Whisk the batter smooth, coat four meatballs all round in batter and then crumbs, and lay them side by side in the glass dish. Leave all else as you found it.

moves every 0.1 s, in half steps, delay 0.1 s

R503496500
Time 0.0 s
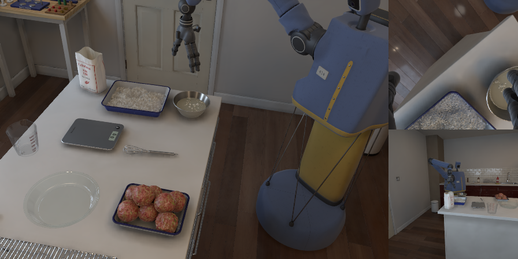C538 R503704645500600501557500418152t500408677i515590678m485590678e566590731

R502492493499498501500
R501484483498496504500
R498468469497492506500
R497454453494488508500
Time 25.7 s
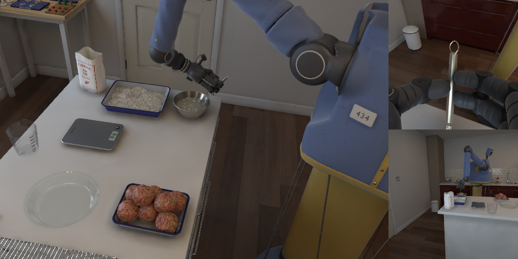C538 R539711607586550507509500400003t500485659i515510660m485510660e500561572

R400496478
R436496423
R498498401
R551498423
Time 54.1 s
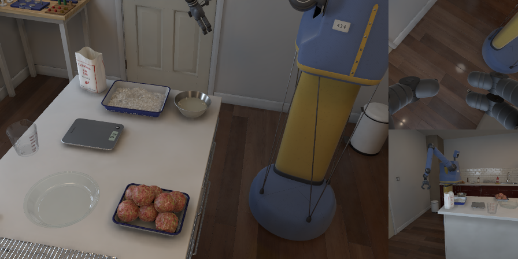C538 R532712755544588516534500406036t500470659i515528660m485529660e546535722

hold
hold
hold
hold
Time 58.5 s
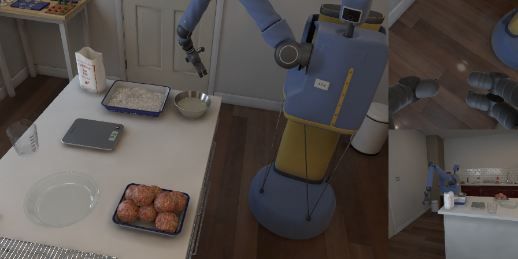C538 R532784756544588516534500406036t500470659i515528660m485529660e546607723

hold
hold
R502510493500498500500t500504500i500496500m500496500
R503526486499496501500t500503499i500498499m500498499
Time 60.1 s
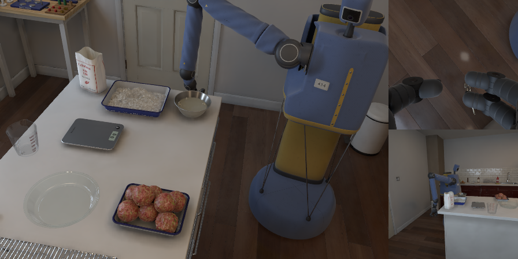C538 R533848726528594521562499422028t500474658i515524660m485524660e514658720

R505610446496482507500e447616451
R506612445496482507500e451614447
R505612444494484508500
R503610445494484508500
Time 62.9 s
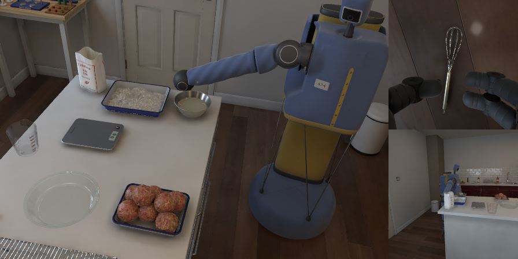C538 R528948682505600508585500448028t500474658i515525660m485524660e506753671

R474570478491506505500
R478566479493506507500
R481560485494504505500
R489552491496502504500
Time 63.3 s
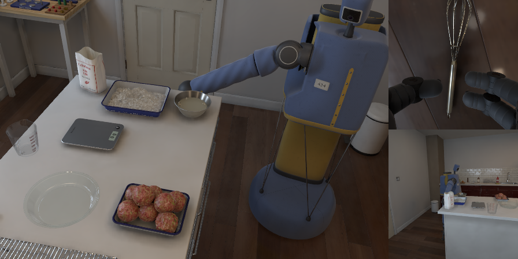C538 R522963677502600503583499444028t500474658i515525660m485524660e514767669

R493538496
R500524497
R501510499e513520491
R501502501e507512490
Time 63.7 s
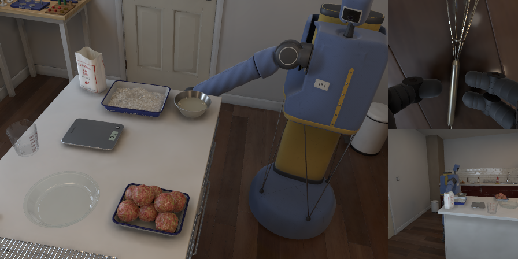C538 R522970677501600502583500444028t500474658i515525660m485524660e518773667

hold
hold
hold
hold
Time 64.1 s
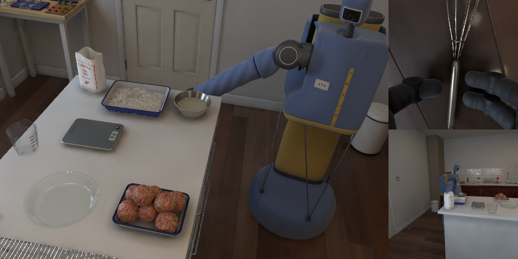C538 R522970677501600502583500444028t500474658i515525660m485524660e518774667

hold
R499498501
R497498503
hold
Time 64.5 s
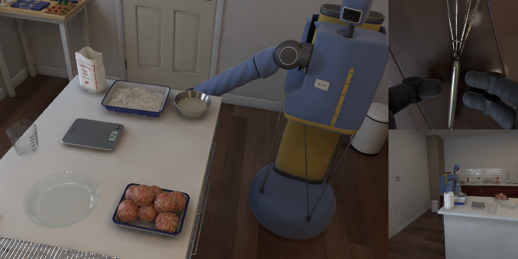C538 R521970677501600502583500444028t500474658i515525660m485524660e518774667

hold
hold
R500498500
R500502500
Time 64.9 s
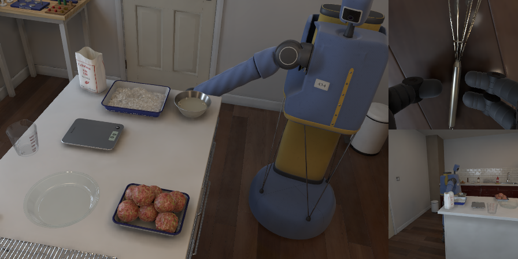C538 R521970677501600502583500444028t500474658i515525660m485524660e518774667

R501506499
R501508499
R500506500
R500496500
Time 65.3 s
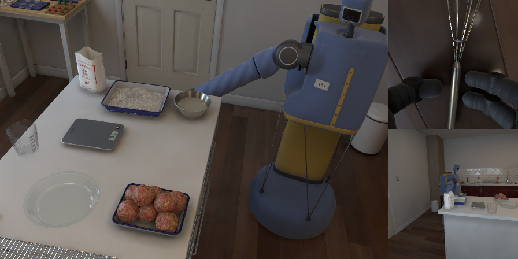C538 R521971677501600502583500444028t500474658i515524660m485524659e519775666

Rm500500501
hold
R501498501
hold
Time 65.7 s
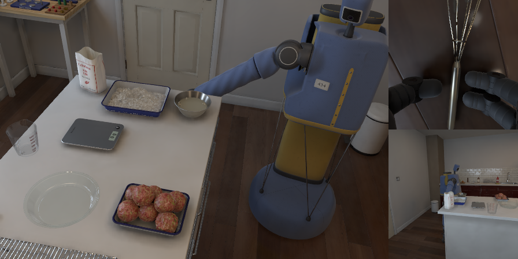C538 R521971677501600502583500444028t500474658i515525660m485524660e519775666

hold
R500498503t500502500i500499500m500499500
R499500501t500505500i500495500m500495500
hold
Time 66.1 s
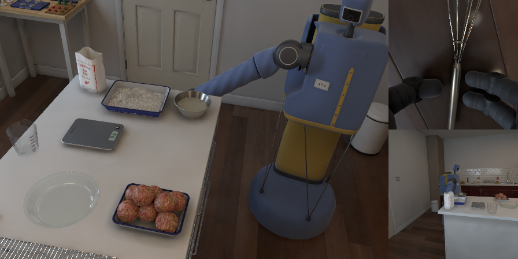C538 R521971677501600502583500444026t500476658i515523660m485524660e519775667

R500500500t500504500i500495500
Rt500503500i500495500m500495500
Ri500495500
R500502500t500503500i500495500m500496500
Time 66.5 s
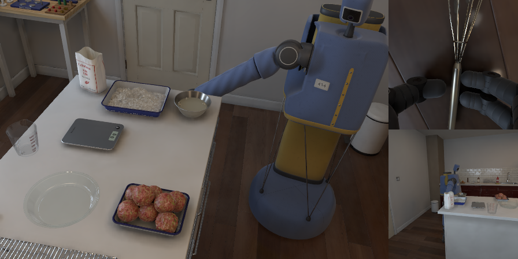C538 R521971677501600502583500444016t500480658i515518660m485519660e519775667

Rt500503500i500495500m500496500
Rt500503500i500495500
Rt500504500i500495500m500496500
Rt500501500i500499500m500496500
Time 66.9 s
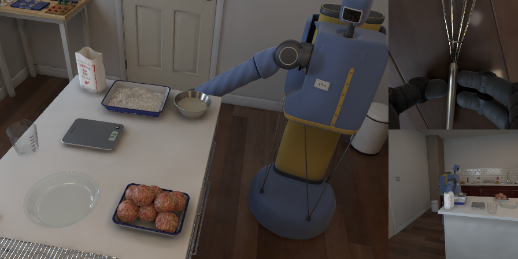C538 R521971677501600502583500444010t500482658i515513660m485515659e519775667

Rt500499500i500501500m500496501
Rt500499500i500499500m500501501
Rt500505498i500496499m500498499
R500498500t500509496i500493497m500495498
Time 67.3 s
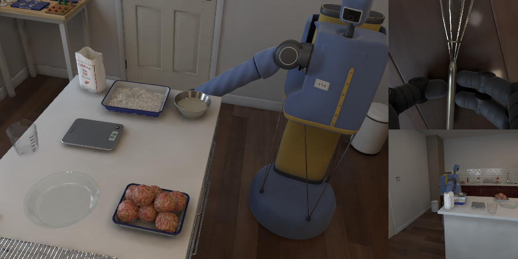C538 R521971677501600502583500444009t500482658i515513660m485514659e519775667

R501494501t500512494i500490495m500492496
R501484501
R504472504t500510495m500491496
R507458510t500510495i500490496
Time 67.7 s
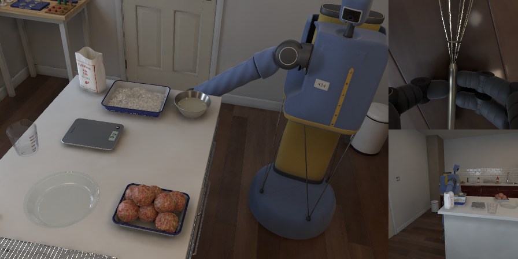C538 R522969678501600502583500444006t500484657i515512659m485513659e517773667

R511448517
R513442520
R515442522
R512454519
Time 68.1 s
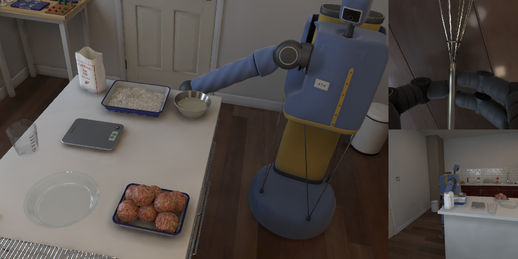C538 R524957682501600502583500444005t500484658i515512660m485513659e511762672

R508470512e490482504
R505486506
R501494501
R501496501
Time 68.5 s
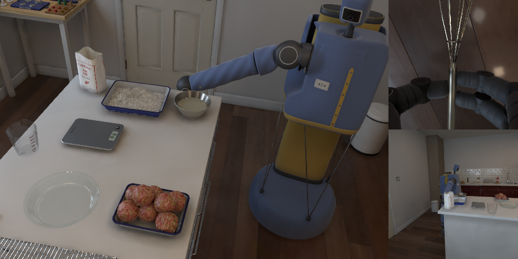C538 R526954683501600502583500444005t500484658i515512660m485513659e509759673

hold
R500496500
R503486503
R505474509
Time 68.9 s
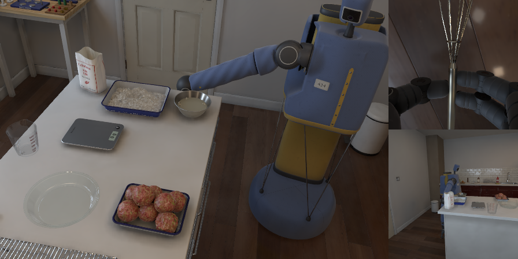C538 R526953684501600502583500444005t500484658i515512660m485513659e509758674

R507454516499496501500
R512438522499494501500
R512418530499492501500
R516404535497490500500
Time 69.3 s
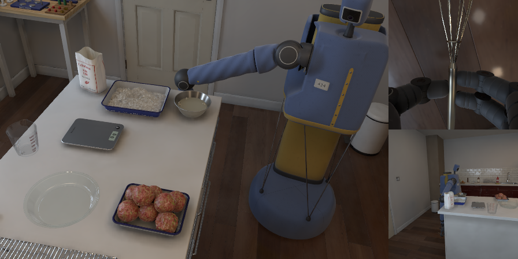C538 R528940688500600501585501447005t500484658i515512660m485513659e505746679

R514394539497488500500e476412536
R510390540497486500500
R503388541497484500500
R497384544496482501500
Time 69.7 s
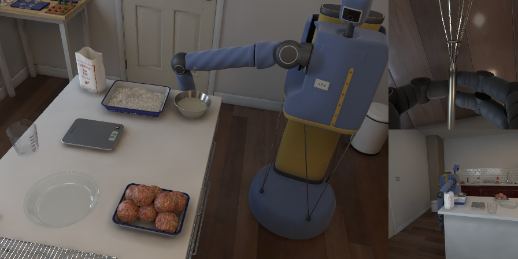C538 R530917697499600500590500456005t500484658i515512660m485513659e500725689

R493380545496480501500
R488378546494478503500
R486378546493478501500
R484378548494476500500
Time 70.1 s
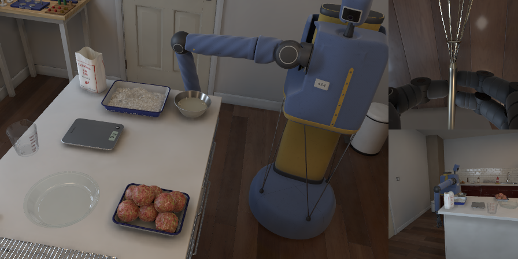C538 R528892706498600496595501470005t500484658i515511660m485513659e500700700

R484376548494476500500e520378547
R486376546494476500500
R487378548494476500500t500510495i500490494m500491495
R485378549494476500500
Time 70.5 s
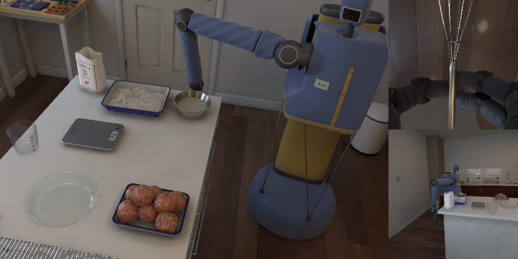C538 R525866716499600492599500488005t500484658i515511660m485513659e506672710

R484376548493478501500e537386525
R486376546494478500500e540388517
R486378546494476500500e541394509
R486378546493476498500e541398500
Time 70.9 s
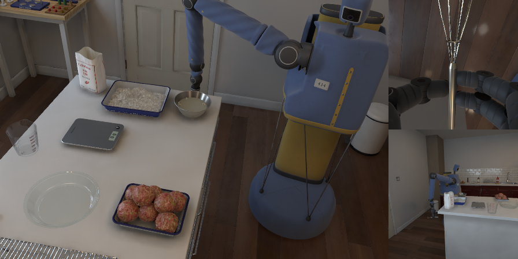C538 R522840726500599488600501505005t500484658i515511660m485513659e515646713

R486376546493478498500e541402494
R486378546496478498500e540408487
R484378548496476498500
R486378546493476498500
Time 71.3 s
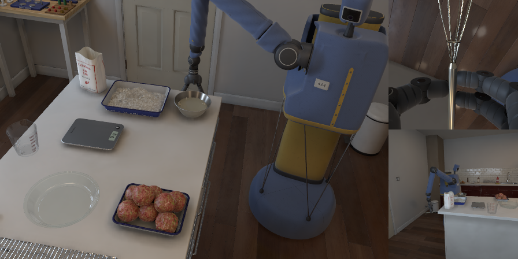C538 R519814735503599485598500522005t500484658i515511660m485513659e524624711

R486378546493478498500
R486382543494478497500
R489396541496480498500
R490416531496484498500
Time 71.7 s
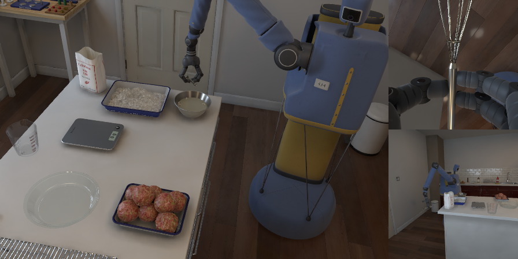C538 R516790745507598482593501537005t500484658i515511660m485513659e533608705

R494442522497490497500
R495462513499492499500
R498480507
hold
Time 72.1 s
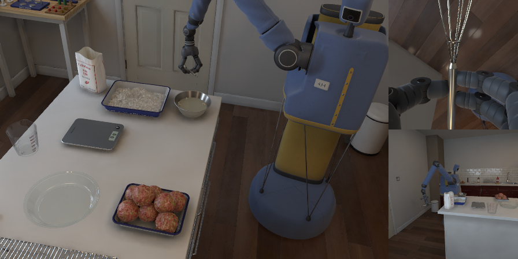C538 R514781748509598481590500543005t500484658i515511660m485513659e535604702

hold
hold
hold
hold
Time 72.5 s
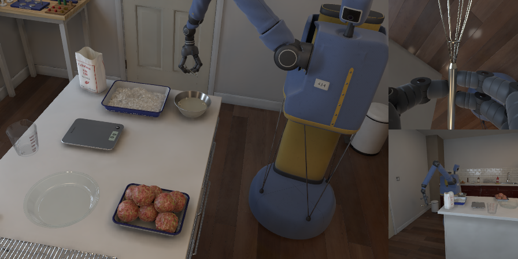C538 R514781748509598481590500543005t500484658i515511660m485513659e535604702

hold
R503498497
hold
hold
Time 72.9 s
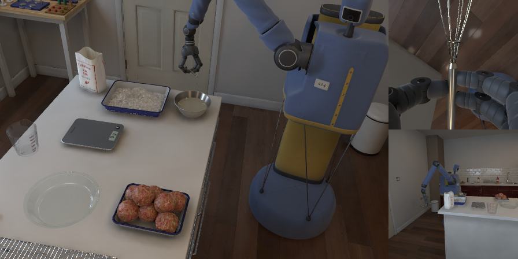C538 R515781748509598481590500543005t500484658i515511660m485513659e535604702

hold
R501494499
R501490499e497500508
R501482499e497492508
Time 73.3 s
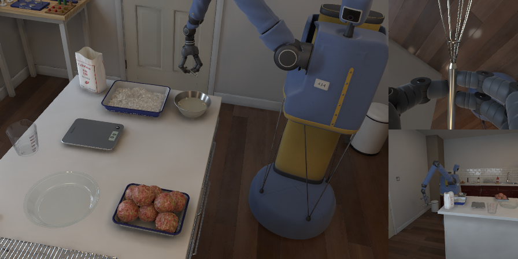C538 R515780748509598481590500543005t500484658i515511660m485513659e536603702

R501472499e493484507
R501464499e493478504
R501456499e494470505
R501450499e496464504
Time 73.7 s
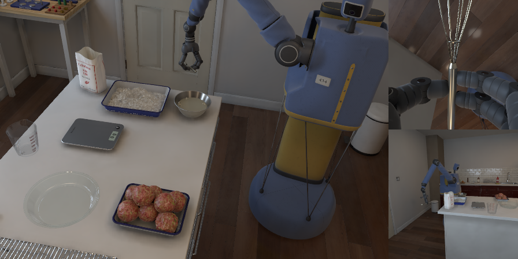C538 R515773748509598481590500543005t500484658i515511660m485513659e536596702

R501444499e497458503
R501444499e497460503
R501450499e496464504
R501456499t500509496e494468505
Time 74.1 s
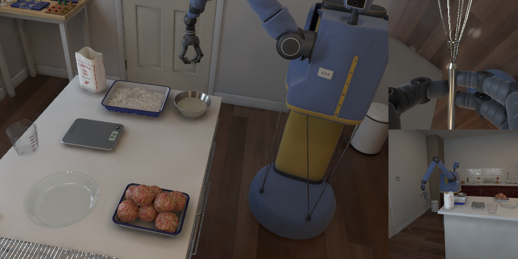C538 R515762748509598481590500543005t500484658i515511660m485513659e536585702

R501456499e494468505
R501454499e494468505
R501456499e493468507
R501454499e493468507
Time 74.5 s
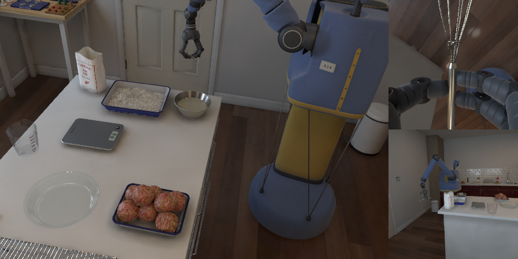C538 R515753748509598481590500543006t500484658i515511660m485513659e536576702

R501452499e494466505
R501452499e496466504
R501454499e494468505
R501458499e493470507
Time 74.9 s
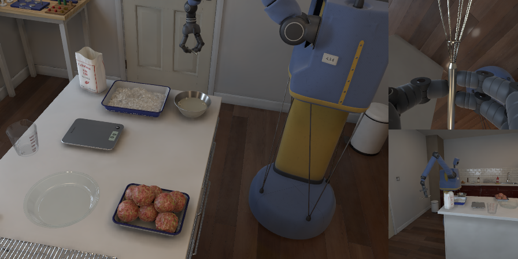C538 R515744748509598481590500543006t500484658i515511660m485513659e536567702

R501456499e493468507
R501454499e494466505
R501454499e494468505
R501456499e494470505
